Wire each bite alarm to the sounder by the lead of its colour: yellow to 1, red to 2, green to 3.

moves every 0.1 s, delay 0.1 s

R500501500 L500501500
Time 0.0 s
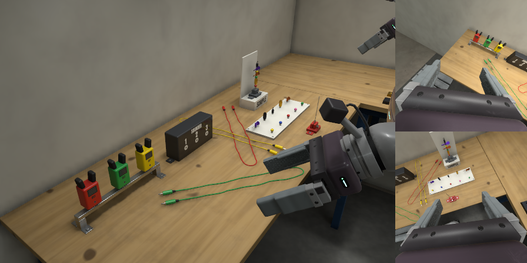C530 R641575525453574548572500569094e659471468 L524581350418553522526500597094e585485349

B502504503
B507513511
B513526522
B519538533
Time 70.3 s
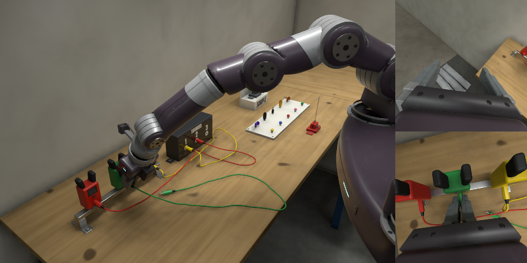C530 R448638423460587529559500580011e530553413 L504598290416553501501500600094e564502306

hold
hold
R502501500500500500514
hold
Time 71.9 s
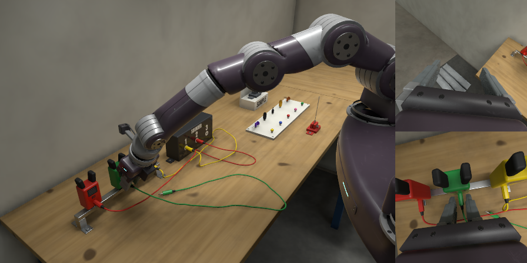C530 R448638423460587530559500580025e530553413 L504598290415553501501500600094e564502305

hold
R503497499
R507493498
R514486497
R523482497500498500500
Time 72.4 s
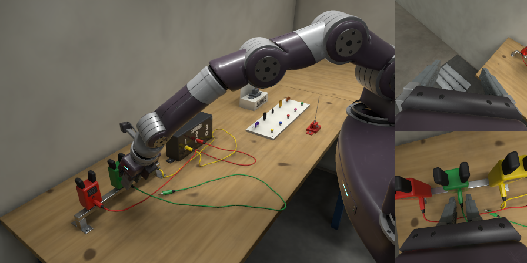C530 R451635422460587530559500580025e532548412 L504598290415553501501500600094e564502305

R531481502501493500500
R537484507503488499500
R539490513504482499500
R539497517503477499500
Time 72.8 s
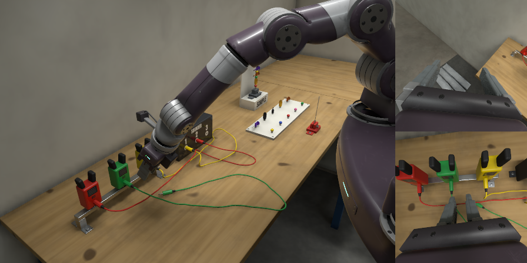C530 R465628424455585526545497589025e543533415 L504598289415553501501500600094e564502305

R539504519502473499500
R538509519502471500500
R536514519500471501500
R532518518498472501500
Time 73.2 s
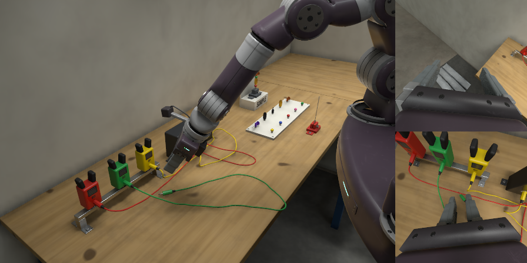C530 R480631432447585507505495600025e556530425 L504598290415553501501500600094e564502305

R524521513497475502500
R516522508496479502500e503513521
R509518504496485502500e497510516
R503512501497491502500e496507510
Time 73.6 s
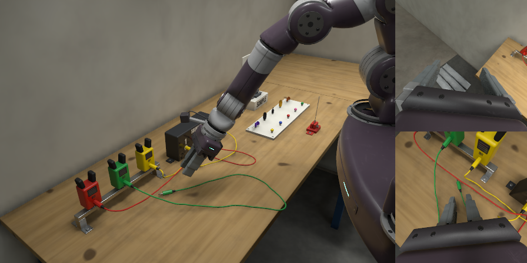C530 R488639435446583486475500597025e558535433 L504598290415553501501500600094e565502306

Re498503505
hold
R501501500500500500500
hold
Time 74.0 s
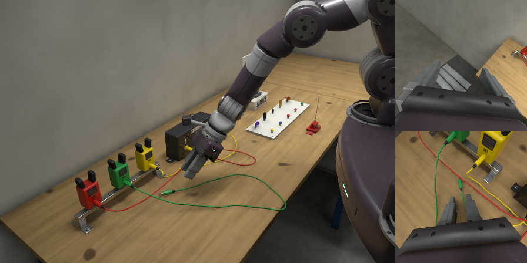C530 R487640435445582483471500596025e557536435 L504598290415553501501500600094e565502306

R501501501
R501501501
R501506501
R500511500500499500500
R497517500
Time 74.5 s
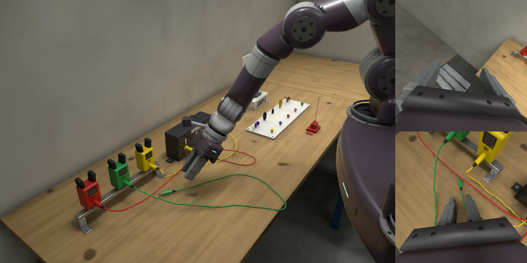C530 R487642435445582483471500596025e557538435 L504598290415553501501500600094e565502306

R493521499500499500500
R489521497500499500500
R485518496
R481512494501499501500
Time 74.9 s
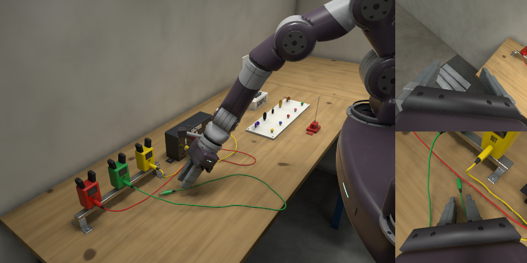C530 R483650434446582482469501595025e552546435 L504598290415553501501500600094e565502306

R480508493
R482504494
R486503495
R491502497
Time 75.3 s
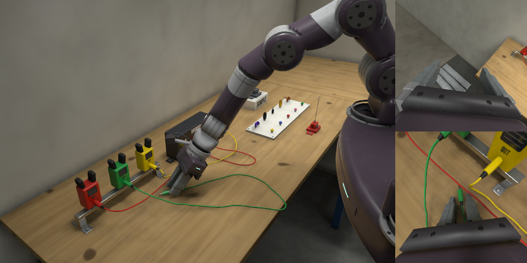C530 R475653432446582482469500595025e546550434 L504598290415553501501500600094e565502306

R495502499
R498503499
R499501500
R501502500500500500500
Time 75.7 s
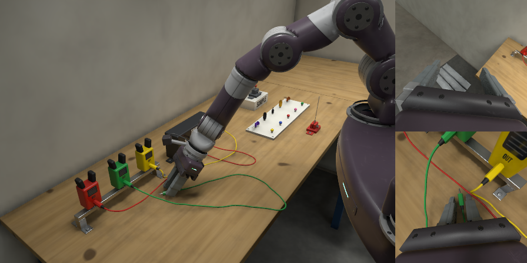C530 R474653431446582482469500595025e545550434 L504598290415553501501500600094e565502306

hold
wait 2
R501501500500500500476
hold
hold
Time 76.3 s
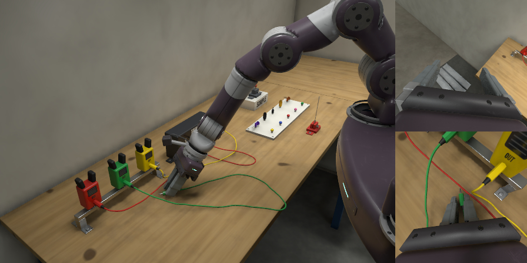C530 R474653431446582482469500595011e545550433 L504598289415553501501500600094e565502306

hold
hold
hold
hold
R505498502
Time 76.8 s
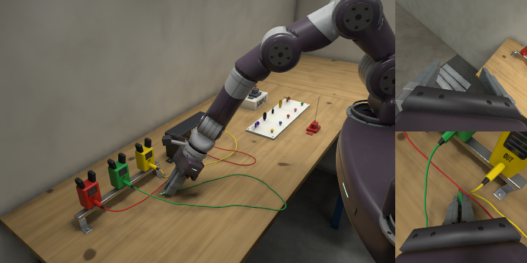C530 R474653431446582482469500595011e545550434 L504598290415553501501500600094e565502306

R509495503
R517490506
R525485510
R530480513499503500500
